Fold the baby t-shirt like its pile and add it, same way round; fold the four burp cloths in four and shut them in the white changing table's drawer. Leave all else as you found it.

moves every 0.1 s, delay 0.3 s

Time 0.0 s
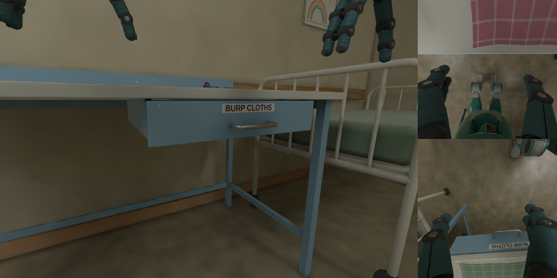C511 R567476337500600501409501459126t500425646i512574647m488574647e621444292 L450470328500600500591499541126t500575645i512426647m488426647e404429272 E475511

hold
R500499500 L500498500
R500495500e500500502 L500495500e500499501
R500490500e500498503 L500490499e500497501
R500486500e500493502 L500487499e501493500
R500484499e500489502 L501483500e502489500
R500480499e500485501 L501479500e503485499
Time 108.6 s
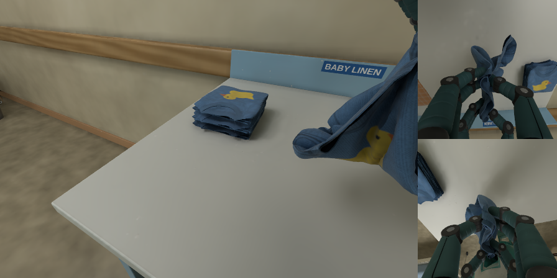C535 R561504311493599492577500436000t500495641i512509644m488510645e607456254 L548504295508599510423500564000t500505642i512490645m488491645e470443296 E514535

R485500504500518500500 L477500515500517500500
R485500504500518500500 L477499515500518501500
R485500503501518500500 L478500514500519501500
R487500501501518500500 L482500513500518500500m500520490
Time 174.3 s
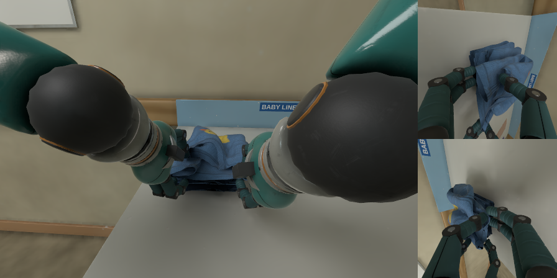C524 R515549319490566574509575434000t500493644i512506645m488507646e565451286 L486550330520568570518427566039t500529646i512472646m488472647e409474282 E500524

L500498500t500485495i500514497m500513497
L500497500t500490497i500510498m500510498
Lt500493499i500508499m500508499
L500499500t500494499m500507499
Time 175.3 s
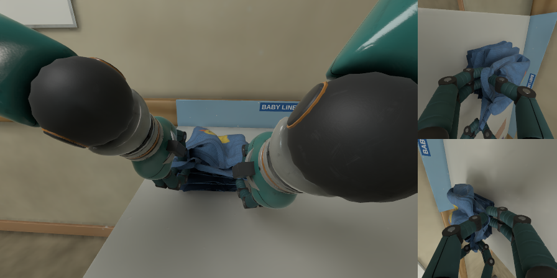C524 R515548319490566574509575434000t500493644i512506645m488507646e565451286 L486548331520568570518427566002t500508642i512489644m488489645e409473282 E500524

Li500512496m500512495
Lt500486494m500512495
Lt500486493i500512495m500513495
Li500513495
Lt500486493
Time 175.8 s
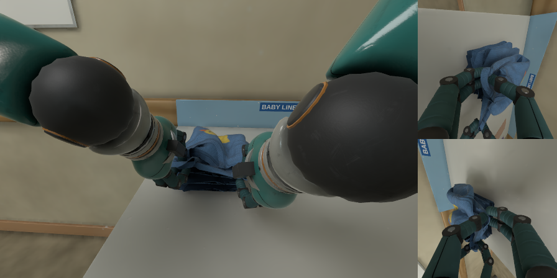C524 R515548319490566574509575434000t500493644i512506645m488507646e565451286 L486548331520568570518427566000t500507643i512490645m488490645e409473282 E500524

Lm500514494
hold
Lt500485492
R500497501499501500500 L500497500499499500500
R500492503497502500500 L500492499497498501500i500513494
R501489504495502500500 L500488499495498501500
R501489504495503499500 L500488499494498501500
R500489504495503499500i500491496 L499489498494497502500
R499489503495503500500e498483495 L499488498494497502500e506482502
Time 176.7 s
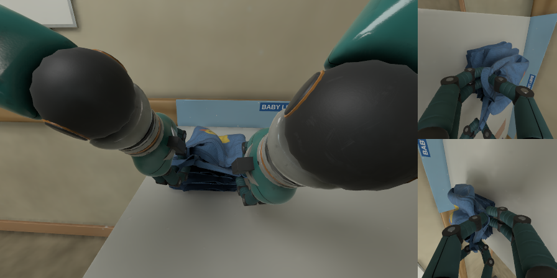C524 R515547319491568573508574433000t500493644i512506645m488507646e566449286 L486547331518570569518428568000t500507643i512490645m488490645e410471282 E500524

R500488504495503500500 L500488498495497502500
R500489504495503499500 L500488499495497501500
R500492503496502500500 L501491499496498501500
hold
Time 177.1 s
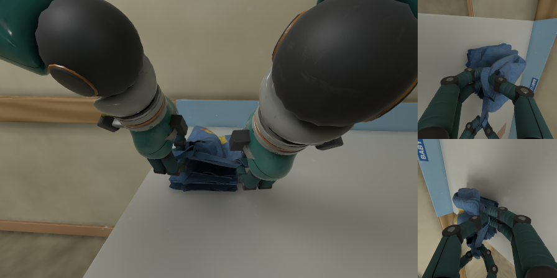C524 R515542321495573568505568427000t500493644i512506645m488507646e566442284 L486542330514576563516435574000t500507643i512490645m488490645e411465283 E500524

L500499500499500500500
hold
hold
hold
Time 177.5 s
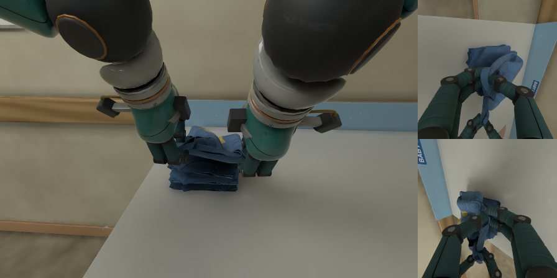C524 R515539322497577564504564423000t500493644i512506645m488507646e566437282 L486538330511579560515439578000t500507643i512490645m488490645e413461283 E500524

hold
R500492507498501500500 L500493505499499500500
R500483513496502500500 L500486510497499500500
R500478516496502500500e499479491 L501482512497498501500
R500479515496502500500 L501482511497498501500
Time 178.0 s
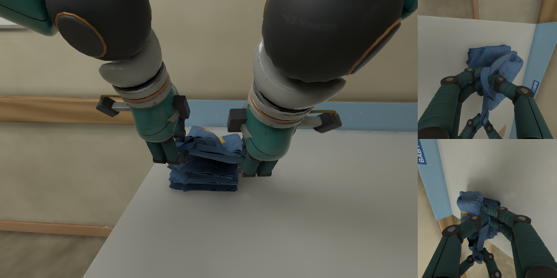C524 R515539322497577564504564423000t500493644i512506645m488507646e566437282 L486538330511580559515440578000t500507643i512490645m488490645e412461283 E500524

R500479515495502500500 L501482510497498500500e505485499
R500478514495502500500 L500480510497498500500
R500477513496502500500 L500480510497498501500
R500478512496502500500 L500480509496498501500
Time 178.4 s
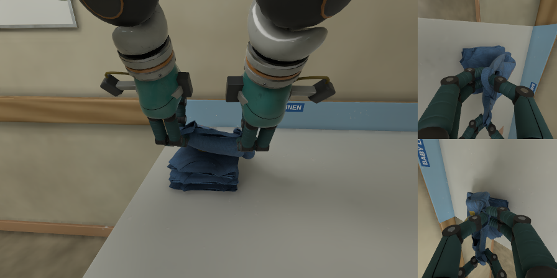C524 R515531328498580560501560420000t500493644i512506645m488507646e566430279 L486531334509582556513443581000t500507643i512490645m488490645e414456283 E500524

R500476511495502500500 L500478508496498501500
R500476509495502500500e501490494 L500478507497498500500
R500476507496502500500e499490494 L500478506497498500500
R500476506496502500500e502493495 L499477504497498501500
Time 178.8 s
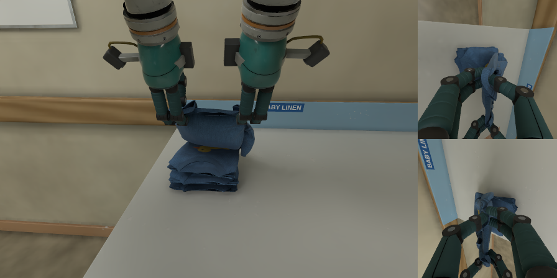C524 R515521334500584554499554416000t500494644i512506645m488507646e567425276 L486523338507585552511447584000t500507643i512490645m488490645e416450282 E500524

R499474505 L500476503
R500475503 L500476503
R500475503501501500500 L499476503501499500500
R500472503 L500474502
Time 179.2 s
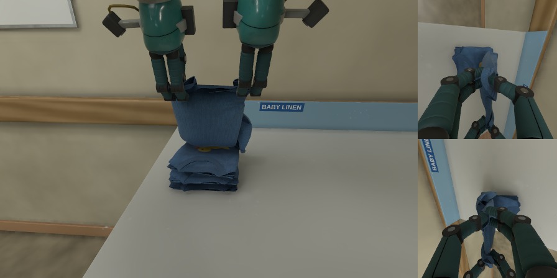C524 R515510337502587549497549413000t500494644i512506645m488507646e568421273 L486512341505588548509452587000t500507643i512490645m488490645e417445281 E500524

R499472503 L500474502501499500500
R500473503501500499500 L500473502
R500472503 L500473502501500500500
R500471503501501500500 L500471502
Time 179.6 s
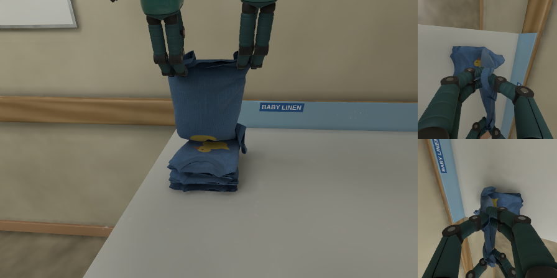C524 R515499339502587549496549413000t500494644i512506645m488507646e570417270 L486502342505587549508451587000t500507643i512490645m488490645e417441280 E500524

R499470502 L500471502501499500500
R499470502501501500500 L499470501501499500500e503485494
R500470502 L499470501e503484494
R500469501e499491492 L500469501501499500500
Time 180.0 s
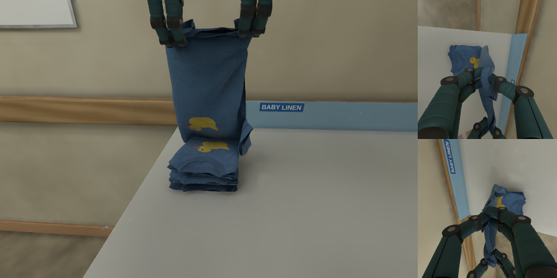C524 R515486340503587550496550413000t500494644i512506645m488507646e571414267 L486490343505587550508450586000t500507643i512490645m488490645e418436278 E500524

R500470501501500500500e498491492 L500470501
R499466501 L500466501
R500469501501501500500 L500468500501500500500
R500470501 L500470500
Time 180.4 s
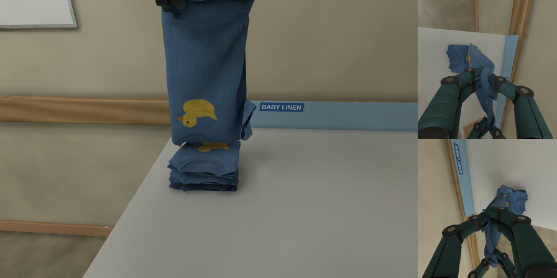C524 R515473341503586550495550414000t500494644i512506645m488507646e571410265 L485477343504586551507449586000t500507643i512490645m488490645e419430276 E500524

R500480500 L500480500
hold
hold
hold
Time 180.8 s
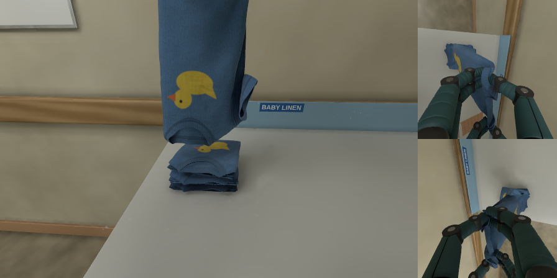C524 R515459341503585552494552415000t500494644i512506645m488507646e570407262 L485462343504585552506448585000t500507643i512490645m488490645e421425273 E500524

hold
hold
B498497500
B496492499
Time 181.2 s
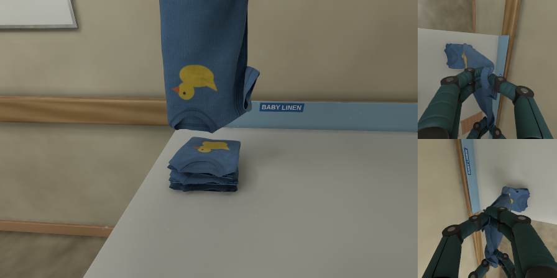C524 R515458341504585552494552415000t500494644i512506645m488507646e570407261 L485461343504585552506448585000t500507643i512490645m488490645e422424273 E500524

B493487498
L503499499 B490483497
B488478496
B486474495
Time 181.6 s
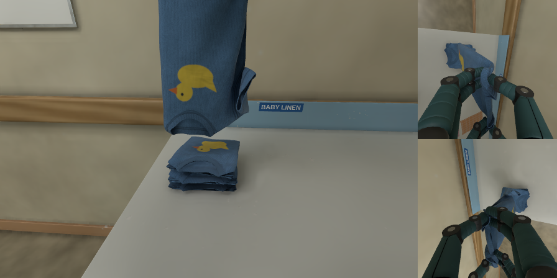C524 R515458341504585552494552415000t500494644i512506645m488507646e570407261 L485461343504585552506448585000t500507643i512490645m488490645e422424273 E500524

B484470494
B482468494
B481466494
B480464494
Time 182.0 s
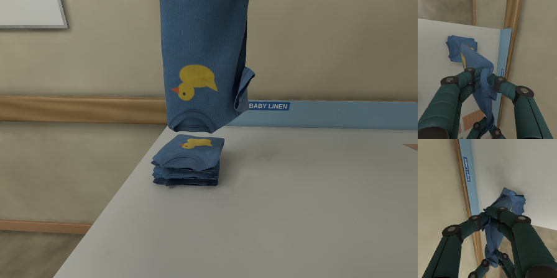C524 R515458341504585552494552415000t500494644i512506645m488507646e570407261 L485461343504585552506448585000t500507643i512490645m488490645e422424273 E500524

B480464493
B480464493
B481464493
B481466494
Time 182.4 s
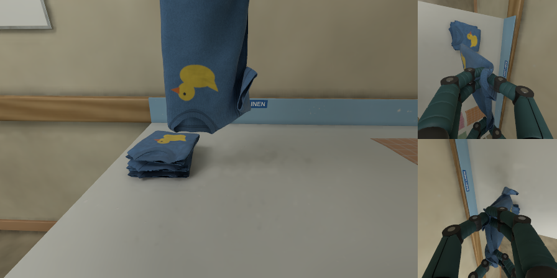C524 R515458341504585552494552415000t500494644i512506645m488507646e570407261 L485461343504585552506448585000t500507643i512490645m488490645e422424273 E500524

B482468495
B484471495
B486475495
B488479496
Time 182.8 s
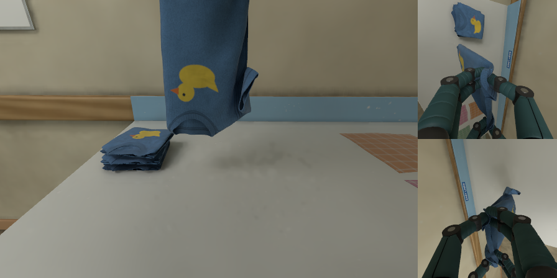C524 R515458341503585552494552415000t500494644i512506645m488507646e569407261 L486461343504585552506448585000t500507643i512490645m488490645e422424273 E500524

B491483497
R498500501 B494487498
B496492498
hold
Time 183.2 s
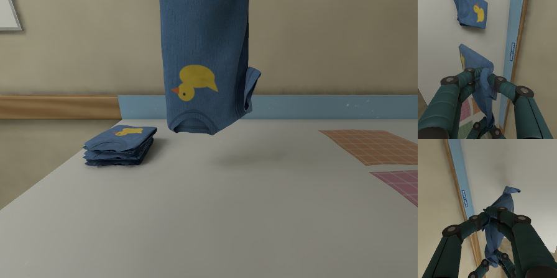C524 R515458341503585552494552415000t500494644i512506645m488507646e569407261 L486461343504585552506448585000t500507643i512490645m488490645e422424273 E500524

hold
hold
hold
hold
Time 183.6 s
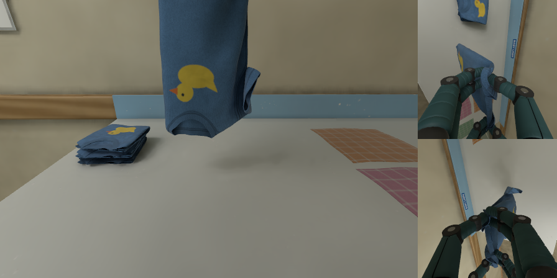C524 R515458341503585552494552415000t500494644i512506645m488507646e569407262 L486461343504585552506448585000t500507643i512490645m488490645e422424273 E500524

hold
hold
hold
hold
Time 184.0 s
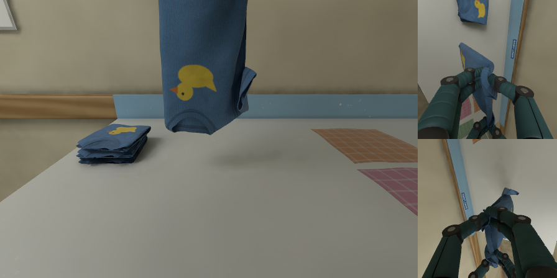C524 R515458341504585552494552415000t500494644i512506645m488507646e569407261 L485461343504585552506448585000t500507643i512490645m488490645e422424273 E500524

E500509
E500526
E500541
E500541
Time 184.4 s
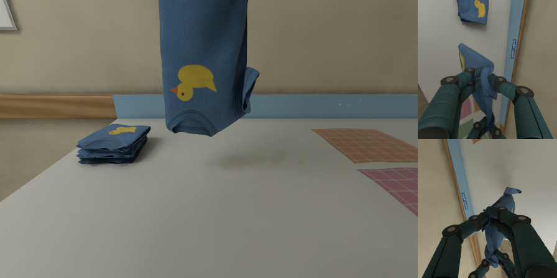C524 R515458341504585552494552415000t500494644i512506645m488507646e569407261 L485461343504585552506448585000t500507643i512490645m488490645e422424273 E500524

hold
hold
hold
hold
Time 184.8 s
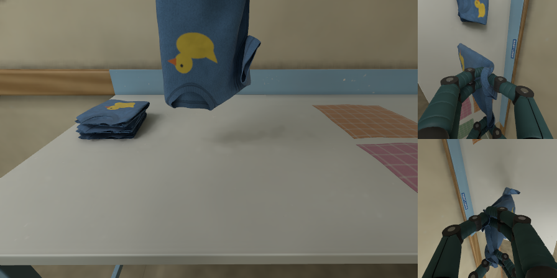C532 R515455342504585552494552415000t500494644i512506645m488507646e569404262 L485458344504585552506448585000t500507643i512490645m488490645e422421274 E500532

hold
hold
hold
hold
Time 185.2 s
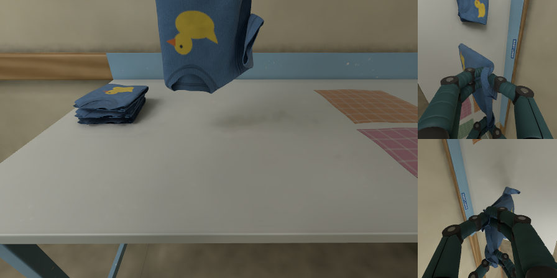C534 R515454342504585552494552415000t500494644i512506645m488507646e569403263 L485457345504585552506448585000t500507643i512490645m488490645e422420274 E500534

hold
hold
hold
hold
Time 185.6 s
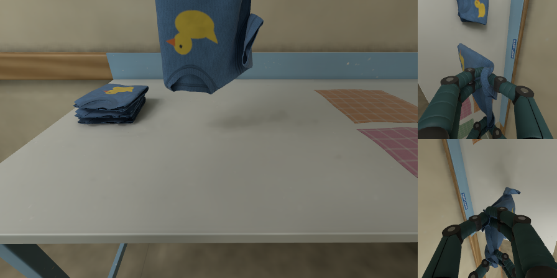C534 R515454342504585552494552415000t500494644i512506645m488507646e569403263 L485457345504585552506448585000t500507643i512490645m488490645e422420274 E500534

hold
hold
R502501517 L502501516501499500500
R505503534501499500500 L505503531
R506507539501498500500 L506507536501499500500
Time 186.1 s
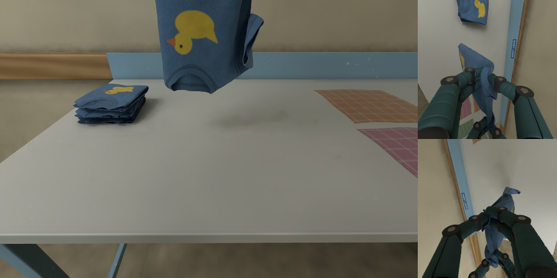C534 R515454342504585552494552415000t500494644i512506645m488507646e569403263 L485457345504585552506448585000t500507643i512490645m488490645e422420274 E500534

R505507536502498500500 L505507533501498500500
R504507530502498500500 L504507527502498500500
R504508525502498500500 L504509523502498500500
R504510522 L503511521502498500500
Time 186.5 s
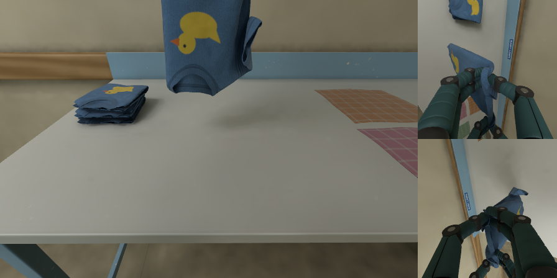C534 R517455355503585553496553415000t500494644i512506645m488507646e566408268 L487459357503585553505447585000t500507643i512490645m488490645e429423277 E500534

R503512520501499500500 L503512519
R502513516502498500500 L503513515502499500500
R502513512 L502513511502498500500
R502513507501499500500 L502513507
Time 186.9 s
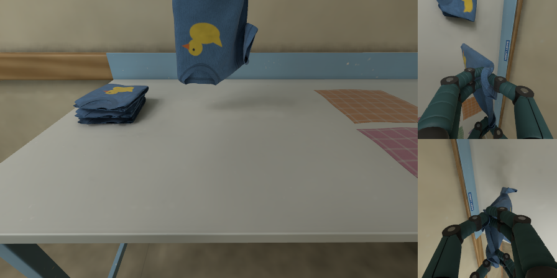C534 R518459367501584554497554416000t500494644i512506645m488507646e562416274 L489463367501584554503446584000t500507643i512490645m488490645e438428281 E500534

R501515504501498500500 L501514504501498500500
R501517501 L500516500
R501519497500500500500 L500519497
R500521494499500500500 L500521495499500499500
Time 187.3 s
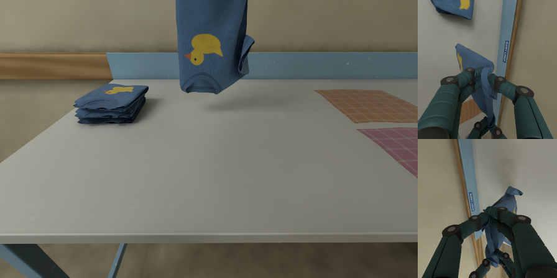C534 R519465371500583556499556417000t500494644i512506645m488507646e562420277 L490469372500583556501444583000t500507643i512490645m488490645e441432283 E500534

R500523492498500500500 L500522492498500499500
R500523489497500500500 L500521490497500499500
R500521487497500501500e506498498 L500520489496500499500
R501521484497500501500 L500520485496500499500
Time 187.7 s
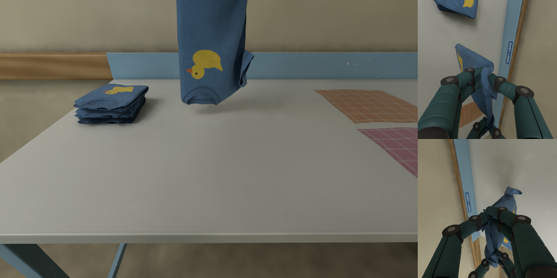C534 R519474370500583555500555417000t500494644i512506645m488507646e564422278 L490477370500583556500444583000t500507643i512490645m488490645e439434284 E500534

R500521481496500501500 L500520482496501499500
R500522479496500501500 L499522479496501499500
R500522477496500501500 L499521478496500499500
R500521475496500501500 L500520476497500499500
